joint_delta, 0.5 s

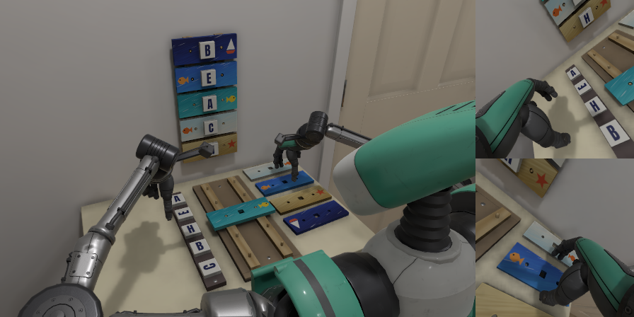R joints 80 35 -62 96 48 -85 50, 598 -108 1001, -1 0 -100, 100 3 -1, 70, tips 15 4 124, 24 89 126, 6 90 125, -10 40 66, -21 39 59. L joints 138 79 -113 119 82 -73 42, 483 302 1084, -1 0 -100, -100 0 1, 73, tips 15 -3 124, 24 -90 125, 6 -91 125, -10 -40 66, -21 -39 59. Torso joints 244. Base. Camera -214 417 1617, 79 -35 -51, -41 -91 0

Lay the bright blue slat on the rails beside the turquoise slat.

R487502496500487516503501t500499500i500500500m500500500r500500500l500500500 L500500500500500500500499t500500500m500500500r500500500l501500500 B500500500
